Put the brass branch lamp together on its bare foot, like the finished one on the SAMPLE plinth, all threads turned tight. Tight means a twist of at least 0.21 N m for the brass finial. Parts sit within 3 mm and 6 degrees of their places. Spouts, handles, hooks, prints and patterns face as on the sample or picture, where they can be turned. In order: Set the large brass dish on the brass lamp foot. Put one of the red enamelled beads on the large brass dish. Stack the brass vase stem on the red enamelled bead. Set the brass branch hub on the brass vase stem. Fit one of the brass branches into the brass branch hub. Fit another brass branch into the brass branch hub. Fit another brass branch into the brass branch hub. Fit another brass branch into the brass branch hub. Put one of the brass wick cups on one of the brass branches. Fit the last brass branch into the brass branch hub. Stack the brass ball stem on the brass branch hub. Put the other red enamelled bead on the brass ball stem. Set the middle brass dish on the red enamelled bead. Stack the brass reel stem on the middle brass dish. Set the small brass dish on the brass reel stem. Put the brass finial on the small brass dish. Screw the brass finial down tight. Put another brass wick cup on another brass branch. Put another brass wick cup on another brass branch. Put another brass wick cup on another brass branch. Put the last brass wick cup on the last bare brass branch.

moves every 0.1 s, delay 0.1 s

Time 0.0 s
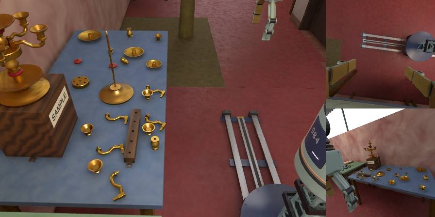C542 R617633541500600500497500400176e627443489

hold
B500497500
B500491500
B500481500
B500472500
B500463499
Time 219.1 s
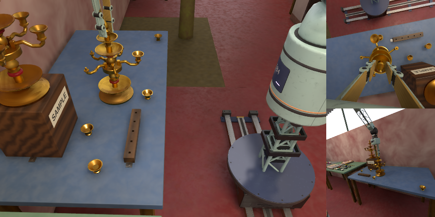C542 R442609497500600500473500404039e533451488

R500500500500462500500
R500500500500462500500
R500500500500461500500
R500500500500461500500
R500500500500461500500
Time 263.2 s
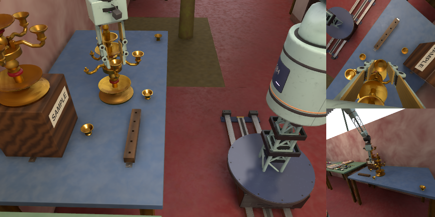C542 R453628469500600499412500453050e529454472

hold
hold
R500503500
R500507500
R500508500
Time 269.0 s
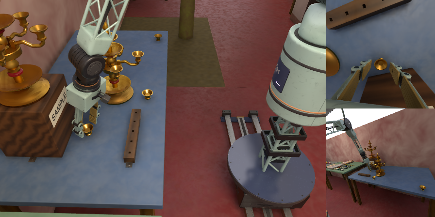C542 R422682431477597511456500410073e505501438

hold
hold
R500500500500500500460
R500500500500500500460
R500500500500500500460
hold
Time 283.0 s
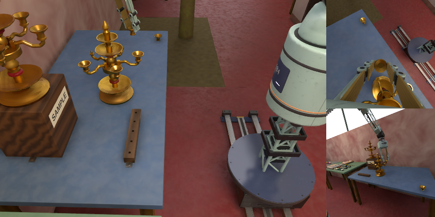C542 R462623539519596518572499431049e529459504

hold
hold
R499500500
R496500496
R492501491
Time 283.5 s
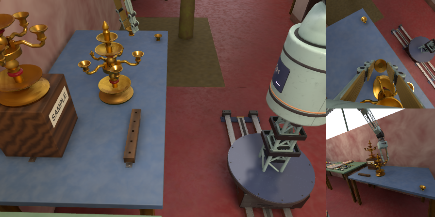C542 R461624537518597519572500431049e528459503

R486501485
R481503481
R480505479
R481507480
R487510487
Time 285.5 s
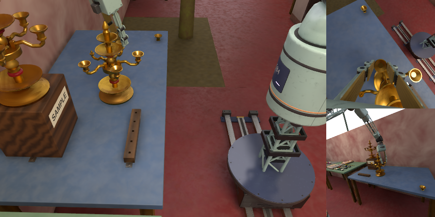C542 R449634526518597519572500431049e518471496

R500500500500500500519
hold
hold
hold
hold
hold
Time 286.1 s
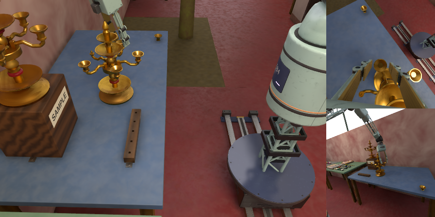C542 R449634526518597519572500431068e518471496

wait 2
R500494500
R499487500
R500482502500501500500
R503483508499503500500
R509488522498506501500
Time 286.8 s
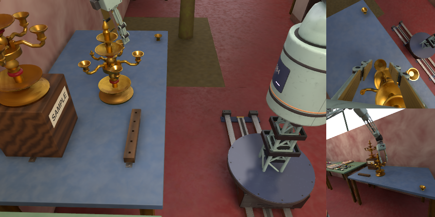C542 R449629526518597519572500431068e520468496

R515495536498509501500
R521503548498512501500
R524509556498514502500
R524513561498515503500
R522517561498516503503
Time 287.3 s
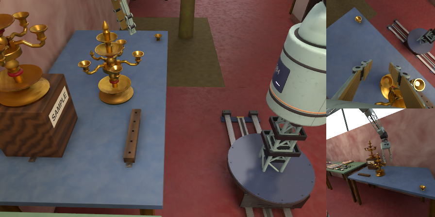C542 R458628547518598512558499418068e526465512

R522519561499516503500
R521520560500515504504
R521521559500515504500
R521522560500515504500
R521523560501515504500
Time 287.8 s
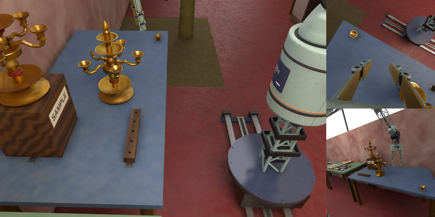C542 R470638581514599503530498405072e532472539

R521523560501515505500
R521524559501515505500
R521525559502515504500
R519527557502515504500
R519528556503515504500
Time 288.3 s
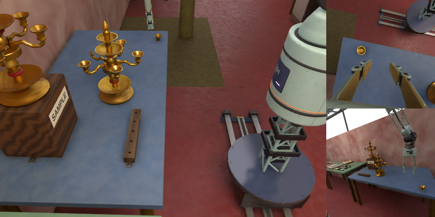C542 R482652614507600498501498400072e540483564

R517528551503513504500
R514527542503511504500
R510525530503508503500
R506521519503505502500
R502514508
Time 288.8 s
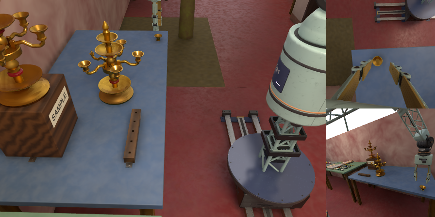C542 R491667639501600498478498403072e547497582

R500509502
R499503500
R499501499
hold
hold
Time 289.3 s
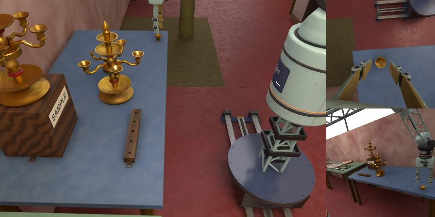C542 R492672641500600500476500403072e547500584

R500500500
hold
R500501500
R500508500
R500516500
R500522500
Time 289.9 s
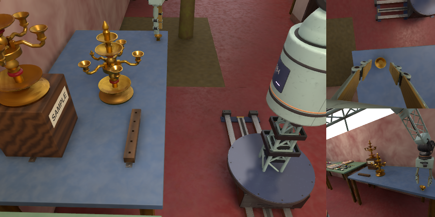C542 R492674641500600500476500403072e546501584

R500522500
R500516501500500501500
R500510500
R500505500
hold
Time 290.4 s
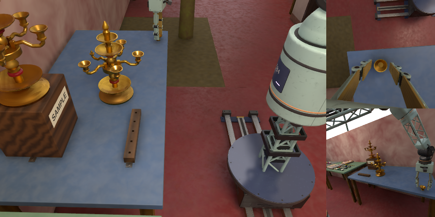C542 R492683641500600500476500403072e545508586

hold
hold
R500499500500500500460
R500500500500500500460
R500500500500500500460
hold
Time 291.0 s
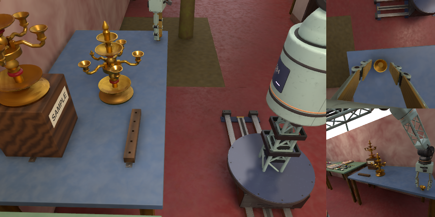C542 R492683641500600500476500403069e545508586

R500499500500500500460
R500500500500500500460
R500500500500500500490
R500500500500500500490
R500500500500500500490
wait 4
R500493500
R499486499
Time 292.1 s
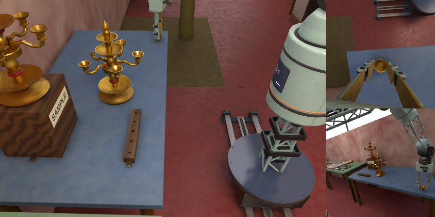C542 R492683641500600500476500403048e545509586

R495479493
R490478484
R481476470500499499500
R473474458500498499500
R468475451499498498500
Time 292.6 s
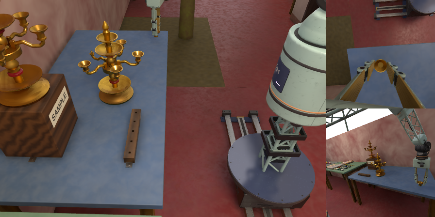C542 R487672634499600500477500403048e543499580

R466475448498498498500
R466476447498498499500
R466477447499497500500
R465478447498497500500
R465478446498498500500
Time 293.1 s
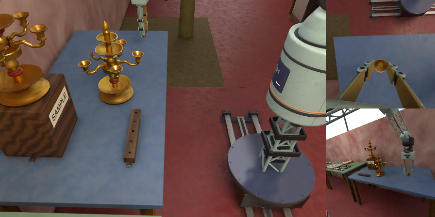C542 R469659606501600501481501402048e533487559

R465479446498498500500
R466478446499497500500
R466479446
R466479446498498501500
R467478446498497501500
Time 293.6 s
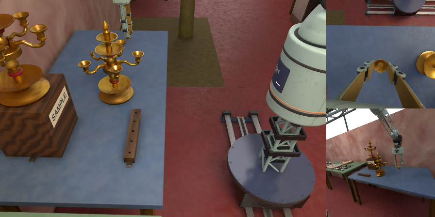C542 R448646573502600500485501401048e523480533

R468479445498497501500
R468480444499497501500
R469480444499497501500
R471481443499497501500
R471481443499497501500
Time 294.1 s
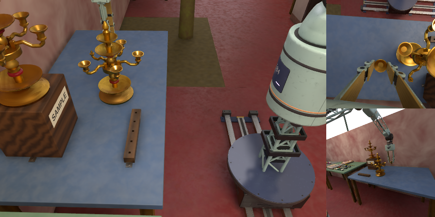C542 R432636545501600500491500400048e519477517

R474482446499497501500
R478485453499497500500
R483491464499498501500
R488498475499498501500
R494504487
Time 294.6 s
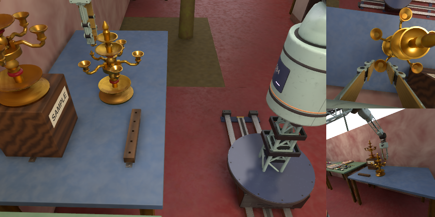C542 R419627517501600501496501400048e515477500

R498506495
hold
R500501501
hold
hold
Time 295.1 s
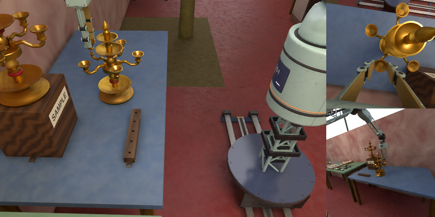C542 R417629514500600500497500400048e513478498

R500500500
hold
R500501500
R500503500
R500506500
R500508500
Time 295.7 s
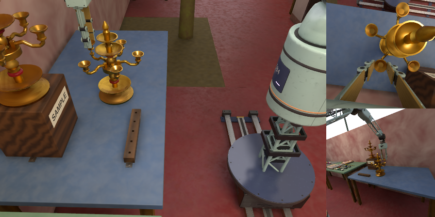C542 R417630514500600500497500400048e513479498

R500507500
R500505500
R500503500
R500502500
hold
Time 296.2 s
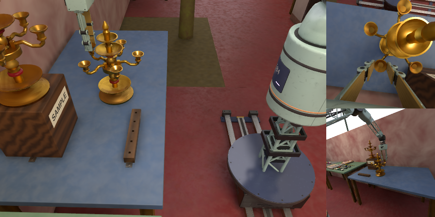C542 R417633514500600500497500400048e512481498

hold
hold
R500501500
R500503500
R500504500
R500503500
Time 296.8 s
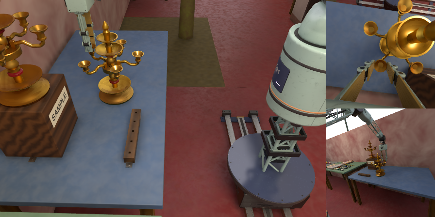C542 R417635514500600500497500400048e512481498

hold
hold
R500500500
hold
R500500500500500500519
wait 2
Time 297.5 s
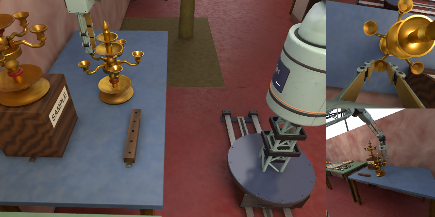C542 R417635514500600500497500400052e511482498

hold
hold
hold
R500494500
R500486500
R497478502
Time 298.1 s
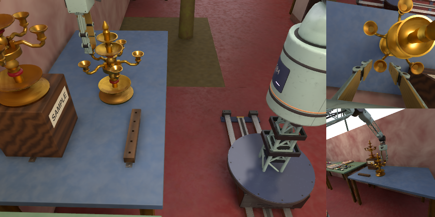C542 R417634514500600500497500400068e512481498

R490474506
R477473516500500499500
R464474524
R458476528
R459478528
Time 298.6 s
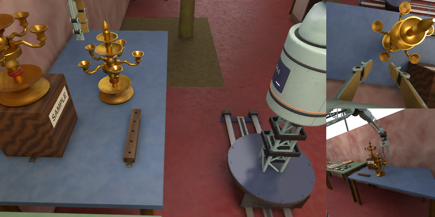C542 R407620520501600500497500400068e511483501

R466482524
R474488517
R483493510
R490497506
R496500504
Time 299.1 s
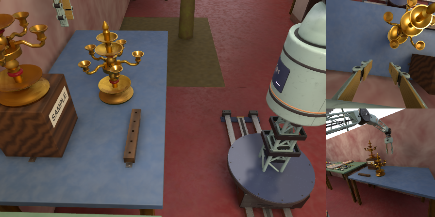C542 R391610531501600499497499400068e503502507

hold
hold
R500500500500500501500
hold
hold
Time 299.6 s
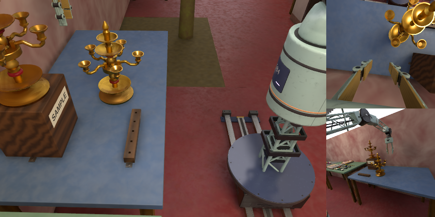C542 R390610532500600500497500400068e503503507

hold
hold
hold
hold
hold
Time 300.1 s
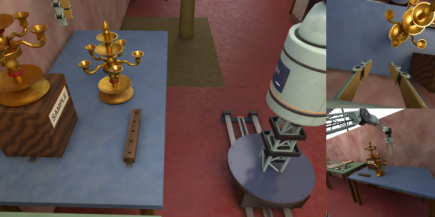C542 R390610532500600500497500400068e503502507

hold
hold
hold
hold
hold
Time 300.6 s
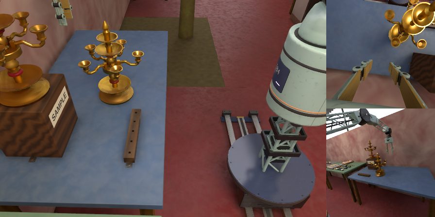C542 R390610532500600500497500400068e503502507

done
